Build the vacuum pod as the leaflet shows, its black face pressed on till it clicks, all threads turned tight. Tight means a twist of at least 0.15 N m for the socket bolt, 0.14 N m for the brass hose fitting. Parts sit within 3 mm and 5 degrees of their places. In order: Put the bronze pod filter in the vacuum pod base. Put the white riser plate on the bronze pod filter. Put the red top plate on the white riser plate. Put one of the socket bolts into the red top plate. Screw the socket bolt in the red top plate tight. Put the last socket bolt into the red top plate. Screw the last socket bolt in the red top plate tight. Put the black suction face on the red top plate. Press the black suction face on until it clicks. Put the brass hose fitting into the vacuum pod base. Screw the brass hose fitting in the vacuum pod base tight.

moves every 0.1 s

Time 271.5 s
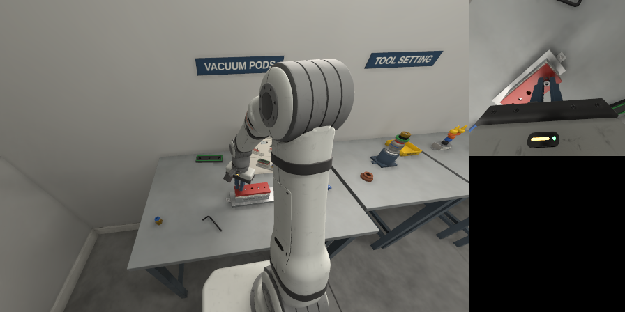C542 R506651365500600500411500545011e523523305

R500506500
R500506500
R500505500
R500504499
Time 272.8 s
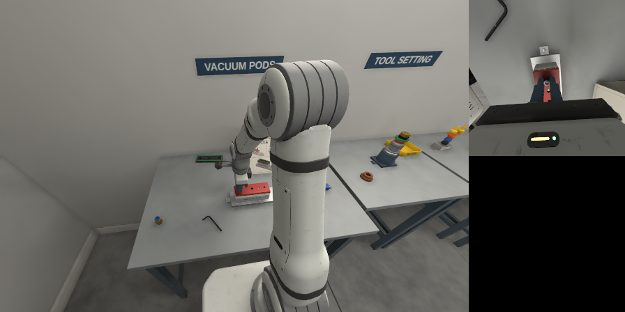C542 R505652366500600500500500600011e522524307

R500504501499558500500
R500504502499558500500
R500504502500557499500
R500504502500557499500
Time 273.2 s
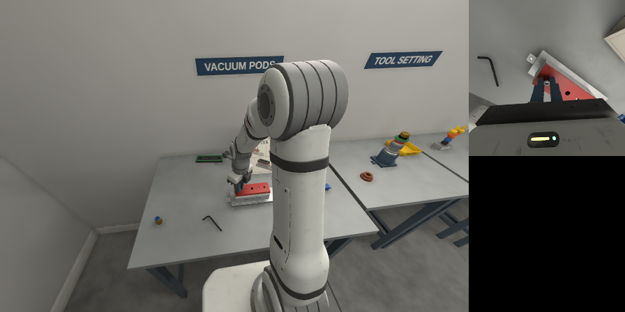C542 R505652366500600500573500569011e522524307

R500504502500557500500
R501504502500558500500
R501504502500558500500
R501504502500557500500
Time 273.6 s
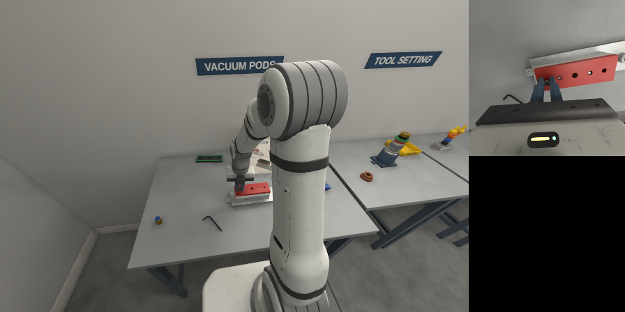C542 R506652366500600500600500494011e522524307

R501504502500557499500
R502504502500557499500
R502504502500558499500
R502504502500558499500
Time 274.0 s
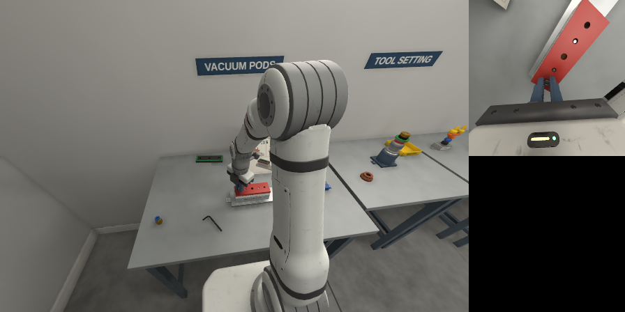C542 R506652366500600500565500424011e522524307

R502504501500557499500
R502504501500557499500
R502504501500557499500
R502504501500558499500
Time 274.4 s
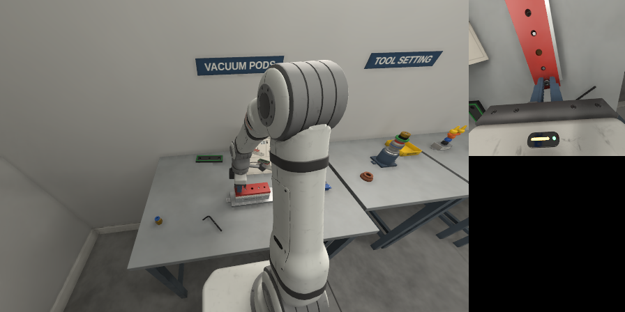C542 R505653366499600500500500400011e522524307

R502505500500558499500
R502505500500557499500
R502504500500553499500
R502504500500535499500
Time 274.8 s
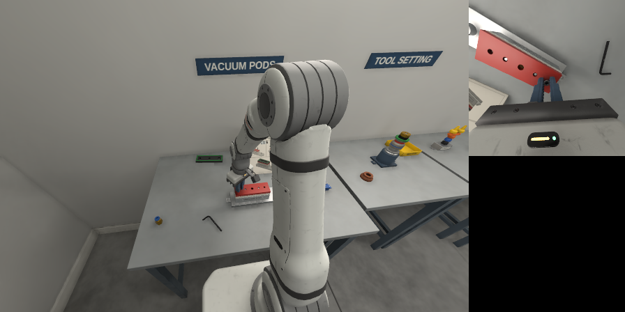C542 R505653366499600500422500438011e522524307

hold
hold
hold
R500500500500500500500
hold
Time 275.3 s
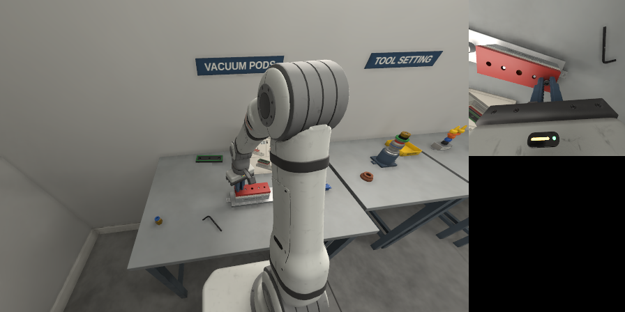C542 R505653365499600501415500448011e522524306

hold
hold
R501502500500500500510
R501504500500496500508
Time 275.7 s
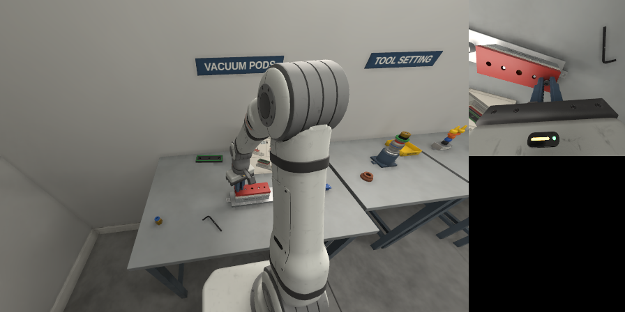C542 R506653366499600501415500447016e522524306

R502504500499477499500
R501502500500457499500
R500502501500446500500
R499501500500444501500
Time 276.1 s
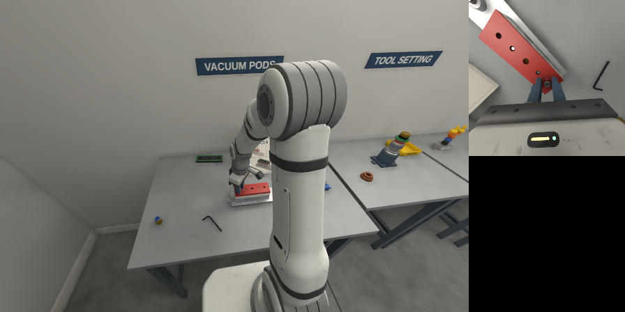C542 R506653366500600500451501413019e522524307

R500501500500444501500
R500501500500446500500
R499501500500458500500
R499500501500472500500
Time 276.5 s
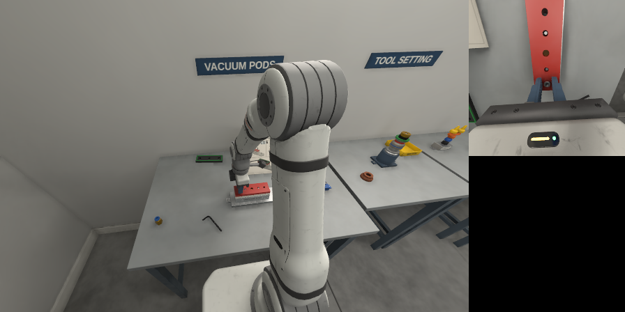C542 R506653365500600500525501403019e522524307

R500500500500480500500
R500500500500482500500
R500500500500482500500
R500500500500479500500
